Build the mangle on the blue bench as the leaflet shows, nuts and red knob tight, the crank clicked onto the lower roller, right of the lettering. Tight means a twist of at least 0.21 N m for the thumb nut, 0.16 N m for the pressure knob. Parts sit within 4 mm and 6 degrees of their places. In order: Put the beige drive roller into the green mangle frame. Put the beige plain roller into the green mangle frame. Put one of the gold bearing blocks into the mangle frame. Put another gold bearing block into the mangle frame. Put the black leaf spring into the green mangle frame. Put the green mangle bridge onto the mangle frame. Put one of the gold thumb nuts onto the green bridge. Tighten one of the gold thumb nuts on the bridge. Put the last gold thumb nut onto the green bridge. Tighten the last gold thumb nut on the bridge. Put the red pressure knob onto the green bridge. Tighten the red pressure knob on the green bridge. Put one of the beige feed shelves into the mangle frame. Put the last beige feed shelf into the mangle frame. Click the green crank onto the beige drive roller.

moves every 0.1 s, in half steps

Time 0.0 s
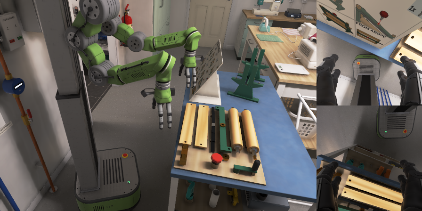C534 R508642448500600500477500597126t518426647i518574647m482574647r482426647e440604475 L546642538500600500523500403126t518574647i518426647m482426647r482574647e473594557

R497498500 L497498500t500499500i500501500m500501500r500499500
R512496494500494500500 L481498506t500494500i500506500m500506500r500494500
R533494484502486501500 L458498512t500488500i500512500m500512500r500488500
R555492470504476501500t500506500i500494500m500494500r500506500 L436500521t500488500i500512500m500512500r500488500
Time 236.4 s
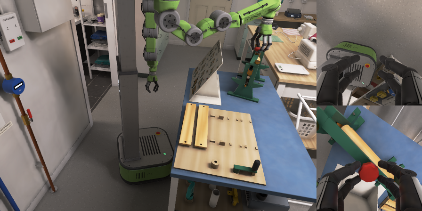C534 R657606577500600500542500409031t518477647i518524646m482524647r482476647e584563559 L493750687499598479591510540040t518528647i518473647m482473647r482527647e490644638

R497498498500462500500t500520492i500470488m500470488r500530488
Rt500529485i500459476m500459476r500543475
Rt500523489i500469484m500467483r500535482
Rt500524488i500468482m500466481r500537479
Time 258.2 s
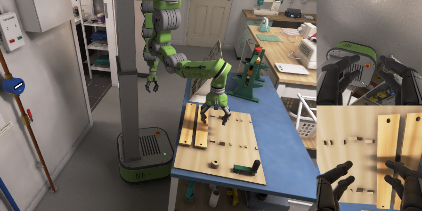C534 R570651455508600498403509521069t519457646i518542647m482542646r482458647e526609519 L492750687499598479591510540040t518528647i518473647m482473647r482527647e490644638

B483516500
B471527500
B463535500
B461538500
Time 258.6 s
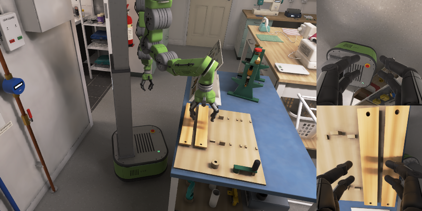C534 R556650463508600498403509521069t519457646i518542647m482542646r482458647e513609526 L478750696499598480591510540040t518528647i518473647m482473647r482527647e477645645

B464536500
B471529500
B481518500
hold
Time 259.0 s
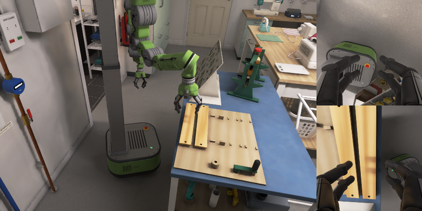C534 R541649472509600497403509521069t519457646i518542647m482542646r482458647e499609535 L464751705499598479591509540040t518528647i518473647m482473647r482527647e462644654

hold
hold
hold
hold
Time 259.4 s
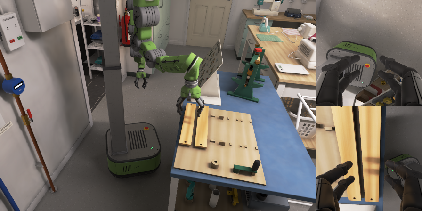C534 R544651470508600498403508521069t519457646i518542647m482542646r482458647e499609535 L466750703498598480591510540040t518528647i518473647m482473647r482527647e463645654

hold
hold
hold
hold
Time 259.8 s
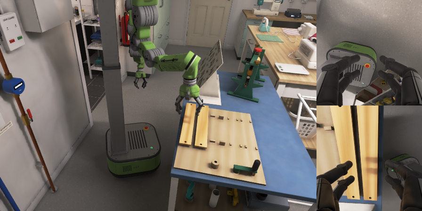C534 R543650471509600498403509521069t519457646i518542647m482542646r482458647e498609535 L465750704499598479591510540040t518528647i518473647m482473647r482527647e462644654

R503516500
R502532501
R502542501
R502546501
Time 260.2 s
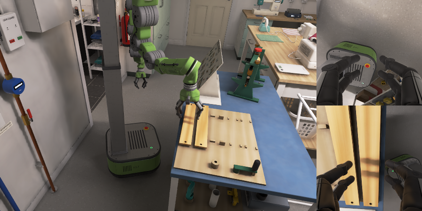C534 R544657471508600498403509521069t519457646i518542647m482542646r482458647e498612535 L465750704499598479591510540040t518528647i518473647m482473647r482527647e462644654

R502546501
R502538501
R504526501
R506516499
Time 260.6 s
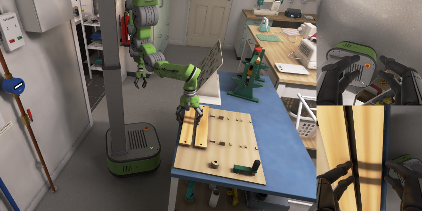C534 R545664471509600498403509521069t519457646i518542647m482542646r482459646e498616536 L465750704499598479591510540040t518528647i518473647m482473647r482527647e462644654

R506508499
R504508501
Rr500497501
Rt500503500i500497500m500497500r500499501
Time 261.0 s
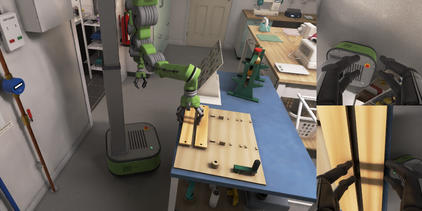C534 R545664471509600498403510521068t519457646i518542647m482542646r482461646e499616536 L465750704499598479591510540040t518528647i518473647m482473647r482527647e462644654

R497508500t500506500i500491499m500491500r500508500
R496508502t500515498i500479497m500478497r500520497
R494510501t500501500i500499500m500499500r500499501
R494514501m500505500r500497501
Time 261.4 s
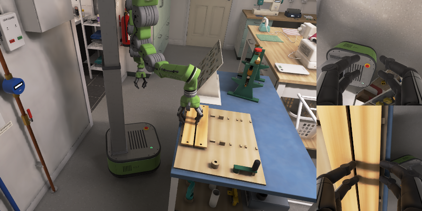C534 R545665471510599497403510521050t519465646i518532646m482531646r482468646e498616536 L465750704499598479591510540040t518528647i518473647m482473647r482527647e462644654

R494514501t500493501i500511501m500511501r500490501
R496516502t500494501i500506500r500492500
Rt500494501i500502500m500502500
Rt500495502r500494501
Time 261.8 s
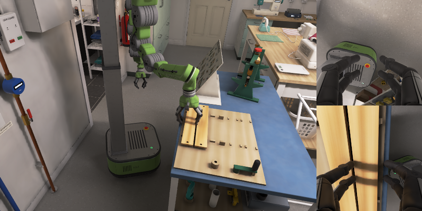C534 R544665471510599497403511521061t518462646i518540646m482540646r482462646e498617536 L465751704499598479591509540040t518528647i518473647m482473647r482527647e462644654

Rt500495502
hold
Rt500495501
hold
R502514501
R500500500
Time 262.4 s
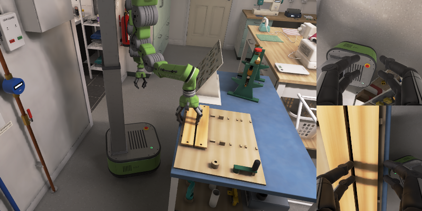C534 R544665471510599496403511521063t518460647i518539646m482540646r482460647e498617537 L465751704499598479591509540040t518528647i518473647m482473647r482527647e462644654

R499482502
R500464500i500499500m500499500r500499499
R497452500t500505500i500493500m500493500r500506499
R496456502t500504500i500495500m500495500
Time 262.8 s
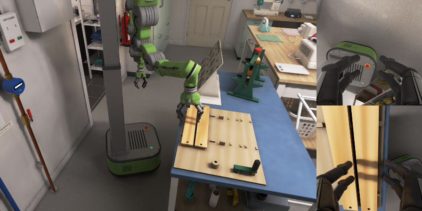C534 R545660471509600498403509521066t518457647i518539647m482539646r482457647e498613536 L465750704499598479591510540040t518528647i518473647m482473647r482527647e462645654

R496464502t500502499i500501500m500501500r500502500
R502476501t500498499i500507500m500506500r500497500
R504484498t500497499m500507500r500495500
R504488498t500498500
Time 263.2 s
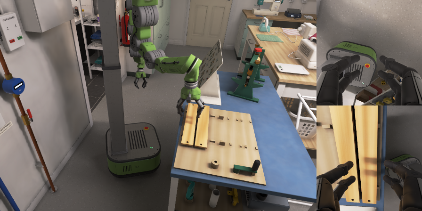C534 R545653471509600498403509521065t518459646i518540647m482540647r482459646e499611535 L465750704499598479591510540040t518528647i518473647m482473647r482527647e462645654

R504488498r500498500
R503488500
R502490501
R502492501
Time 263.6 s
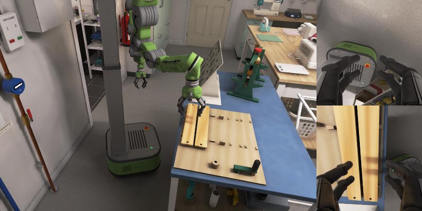C534 R546651471508600498403509521068t518458647i518542647m482542646r482458646e500609534 L465750704499598479591510540040t518528647i518473647m482473647r482527647e462644654

hold
hold
hold
hold
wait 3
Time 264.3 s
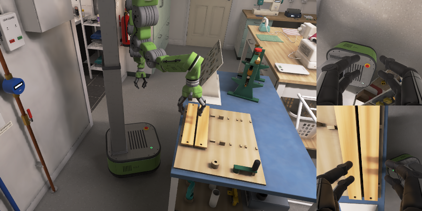C534 R546651471508600498403509521068t518458647i518542647m482542646r482458646e500609534 L465750704499598479591510540040t518528647i518473647m482473647r482527647e462644654

R496514502503500510500
R493530503505500518500
R493540503505498521500
R496540502505498518500
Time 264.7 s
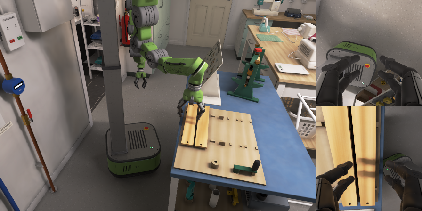C534 R545657471497600501402496520068t518458647i518542647m482542646r482458646e502609532 L465750704499598479591510540040t518528647i518473647m482473647r482527647e462644654

R497534500502500511500
R496528502
R493520503
R493512503
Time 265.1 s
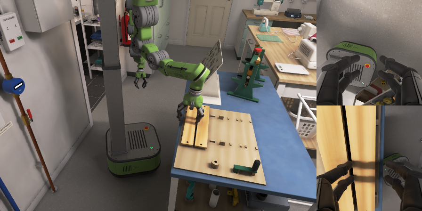C534 R544663471493600502402493521068t518458647i518542647m482542646r482458646e503611532 L465750704499598479591510540040t518528647i518473647m482473647r482527647e462644654

R490506503
R488502504
R486500502
R486502502
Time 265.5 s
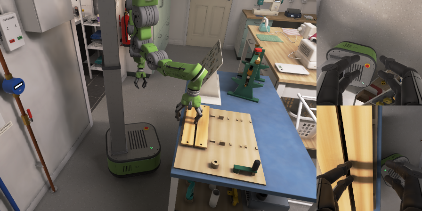C534 R542663472494600502402494521068t518458647i518542647m482542646r482456646e502611533 L465750704499598479591510540040t518528647i518473647m482473647r482527647e462644654

R489502502
R492502501r500503500
Rr500503501
R497500500r500504501
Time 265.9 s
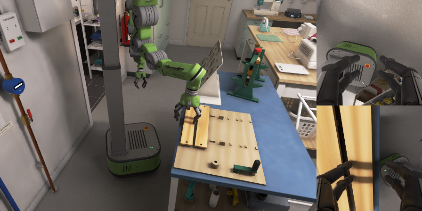C534 R541663472494600502402494521068t518458647i518542647m482542646r482455646e501612534 L465750704499598479591510540040t518528647i518473647m482473647r482527647e462644654

R497490500
R497480500
R497472500r500502500
R499468502r500500499
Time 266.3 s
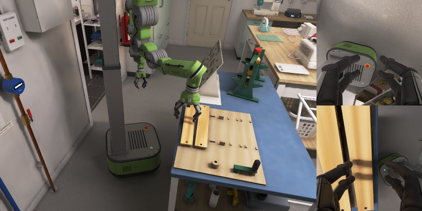C534 R540659472494600502402493521068t518458647i518542647m482542646r482459647e501610534 L465750704499598479591510540040t518528647i518473647m482473647r482527647e462645654

R499474502r500499499
R500482500
hold
R498496499r500499500
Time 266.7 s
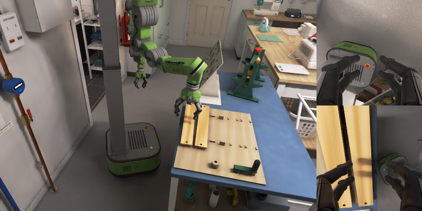C534 R541656472494600502402493521068t518458647i518542647m482542646r482458646e501608533 L465750704499598479591510540040t518528647i518473647m482473647r482527647e462644654

hold
hold
R503504500497500490500t500503500i500497500m500497500r500503500
R508510499495500482500t500507499i500490499m500490499r500511499
R510522497495500479500t500502500i500498500m500498500r500502500
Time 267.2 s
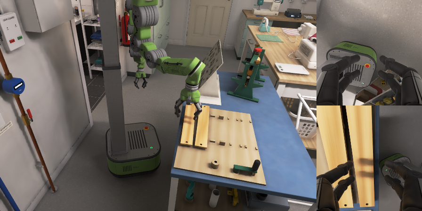C534 R542657472500600500402500521063t518460646i518539646m482539646r482460646e500610534 L465750704499598479591510540040t518528647i518473647m482473647r482527647e462645654

R510532497495500482500t500509499i500488499m500488499r500512499
R507538497t500498501i500503501m500503501r500497501
R504536498
R503526500500500497500
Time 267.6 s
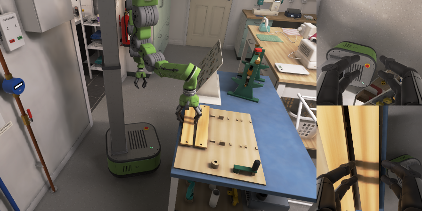C534 R543664471507600498402507521057t518462647i518536647m482536647r482464647e498616536 L465750704499598479591510540040t518528647i518473647m482473647r482527647e462644654

R502516501t500498500
hold
Rr500499500
hold
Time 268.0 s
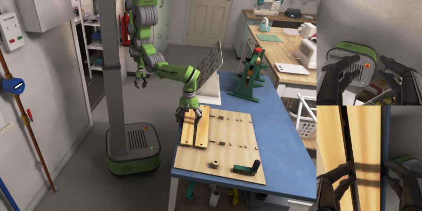C534 R544666471508600498403509521062t518461647i518539647m482539647r482461647e498617536 L465750704499598479591510540040t518528647i518473647m482473647r482527647e462644654

hold
Rt500505500i500495500m500495500r500505500
hold
Rt500505500r500505500
Rt500499500i500494500m500495500r500505500
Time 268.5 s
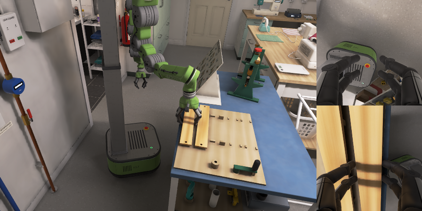C534 R544666471508600498403509521053t518465647i518534647m482534647r482466647e498617536 L465750704499598479591510540040t518528647i518473647m482473647r482527647e462644654

Ri500494500m500495500r500505500
Rm500499500r500501500
Rt500505499i500495499m500495499r500505499
Rt500509499i500491498m500490498r500511498
Rt500512498i500486496m500485496r500516496
hold
Ri500486496
R497498500
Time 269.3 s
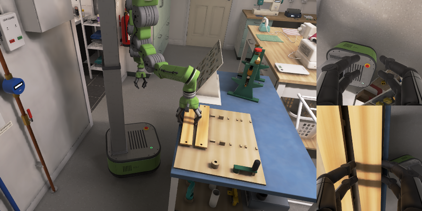C534 R544666471508600498403509521049t518466647i518531647m482532646r482467647e498617536 L465750704499598479591510540040t518528647i518473647m482473647r482527647e462644654

hold
hold
hold
R499486502
R500470500
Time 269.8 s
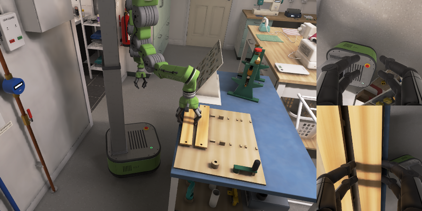C534 R544666471508600498403509521049t518466647i518531647m482532646r482467647e498617536 L465750704499598479591510540040t518528647i518473647m482473647r482527647e462645654

R504452501
R512438501
R525424503500502500500
R538414505
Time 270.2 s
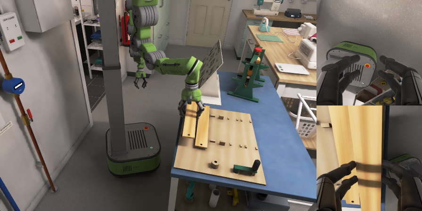C534 R547653471509600498403509521049t518466647i518531647m482532646r482467647e500611534 L465750704499598479591510540040t518528647i518473647m482473647r482527647e462644654

R550410506500502500500
R557410506500502500500
R561410507501502498500
R563410508501502498500
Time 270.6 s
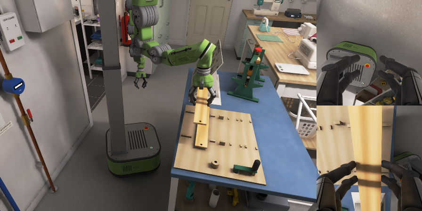C534 R558635473509600498403509523049t518466647i518531646m482532646r482467647e507600530 L465750704499598479591510540040t518528647i518473647m482473647r482527647e462644654

R563408508500502497500
R561408507500504497500
R562410509
R564414511
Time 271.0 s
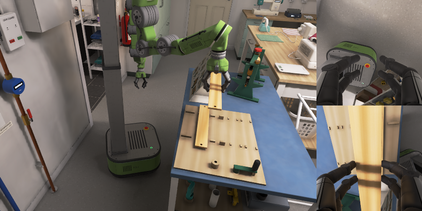C534 R572616474509600498404510525049t518466647i518531646m482532646r482467647e517586525 L465750704499598479591510540040t518528647i518473647m482473647r482527647e462644654

R570424512500502497500
R576436514500504497500
R585456518498504496500
R593474524498504496500
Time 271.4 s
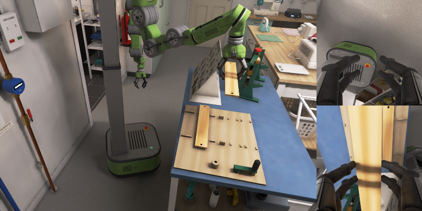C534 R588603477510599497404510527049t518466647i518531646m482532646r482467646e528574522 L465750704499598479591510540040t518528647i518473647m482473647r482527647e462644654

R599486530498506496500e566486497
R601492534498506496500e567486503
R598496542499506494500
R595496550499504494500
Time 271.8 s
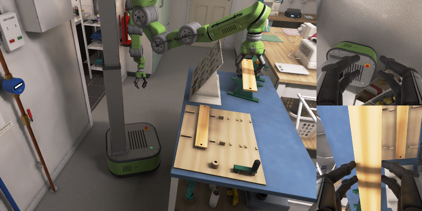C534 R610601484511599497405511531049t518466647i518531646m482532646r482467646e543570522 L465750704499598479591510540040t518528647i518473647m482473647r482527647e462644654

R589496558497504493500e554490524
R583496566497506493500e550488530
R576498576497508493500
R566498583497506493500
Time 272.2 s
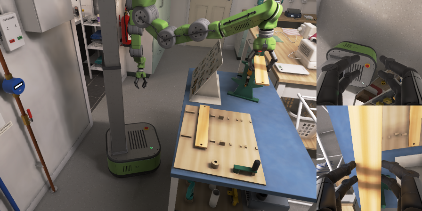C534 R628601497513599495407513534049t518466647i518531646m482532646r482467646e554567528 L465750704499598479591510540040t518528647i518473647m482473647r482527647e462644654

R555498592499506494500
R546496598499506494500
R532496604498506496500
R523496607498506496500
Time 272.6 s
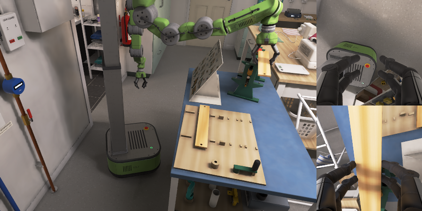C534 R638600514515599494409516538049t518466647i518531646m482532646r482467646e559568539 L465750704499598479591510540040t518528647i518473647m482473647r482527647e462644654

R513498610500504497500
R506496609501504496500
R499498609500504497500
R494498609500504497500
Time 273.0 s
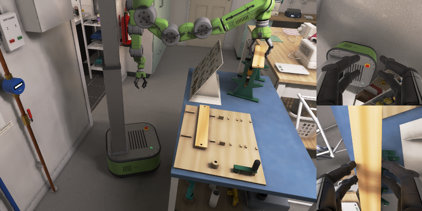C534 R641600540517598492411519541049t518466647i518531646m482532646r482467646e560571551 L465750704499598479591510540040t518528647i518473647m482473647r482527647e462644654

R490500611501504498500
R486504610501504498500
R484508606500504500500
R483514603498504499500
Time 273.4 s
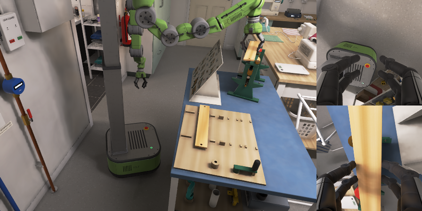C534 R639602563518598491412520544049t518466647i518531646m482532646r482467646e558574563 L465750704499598479591510540040t518528647i518473647m482473647r482527647e462644654

R481524599500504497500
R481538592501504498500
R483558576
R487574560500502500500
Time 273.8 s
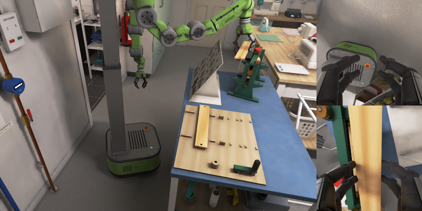C534 R636608581519598491414521546049t518466647i518531646m482532646r482467646e555582573 L465750704499598479591510540040t518528647i518473647m482473647r482527647e462644654

R494586540496502495500
R502588526495502489500
R509582511493500485500
R517570497491500481500
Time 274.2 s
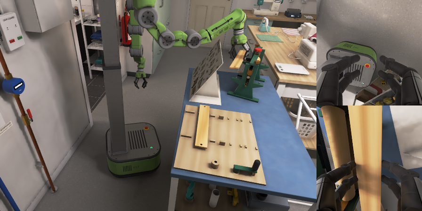C534 R636626589523596487416526547049t518466647i518531646m482532646r482467646e552596577 L465750704499598479591510540040t518528647i518473647m482473647r482527647e462644654

R519554491491500479500
R518538488491500481500
R514524488495500487500
R509512491496500492500
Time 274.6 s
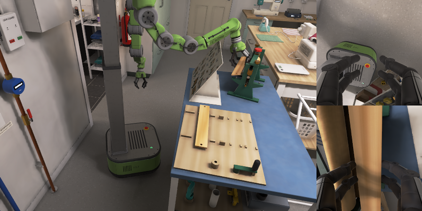C534 R641637587536591481420540544049t518466647i518531646m482532646r482467646e548604578 L465750704499598479591510540040t518528647i518473647m482473647r482527647e462644654

R502504494498500496500
R500498497
hold
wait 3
R498496496
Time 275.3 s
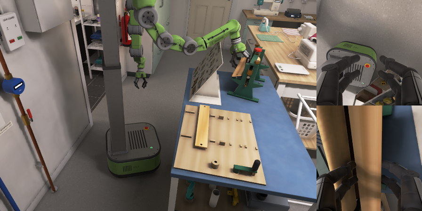C534 R641638587537591480421542544049t518466647i518531646m482532646r482467646e548605578 L465750704499598479591510540040t518528647i518473647m482473647r482527647e462644654

hold
hold
hold
R495502497498502499500
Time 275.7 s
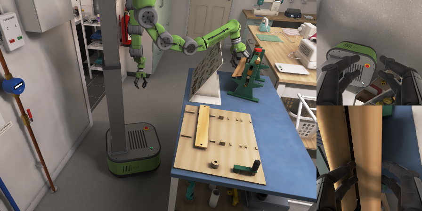C534 R641638586537591480421542544049t518466647i518531646m482532646r482467646e548605577 L465750704499598479591510540040t518528647i518473647m482473647r482527647e462644654

R493506495
R495508497498502499500
R498508496
R501508496500502500500
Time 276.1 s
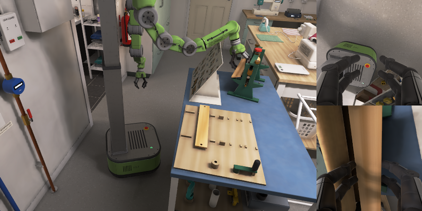C534 R641640586537590479422543545049t518466647i518531646m482532646r482467646e547607577 L465750704499598479591510540040t518528647i518473647m482473647r482527647e462644654

R503504495
R503500495
Rt500508498i500490498m500490498r500511498
R501498496t500502500i500496500m500497500r500504500
Rt500499500i500501500m500501500r500499500
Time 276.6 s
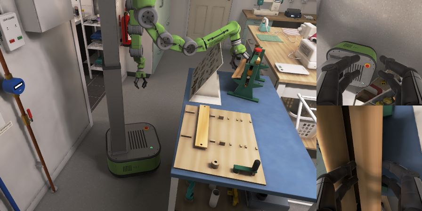C534 R642640585537590479422543545051t518466646i518533647m482534647r482467647e548606577 L465751704499598479591510540040t518528647i518473647m482473647r482527647e462644654

R500500497t500498500r500498500
Rt500497500i500501500m500501500r500498500
Rm500501500r500498500
Rt500499500
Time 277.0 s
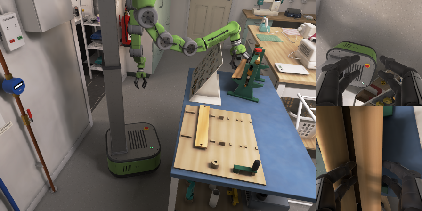C534 R642640585537590478422543545056t518463647i518535647m482536647r482465647e548606577 L465750704499598479591510540040t518528647i518473647m482473647r482527647e462644654

hold
Rr500498500
Ri500499499
Rm500499500
Rr500498500
R496492499r500497500
R490484503502500501500
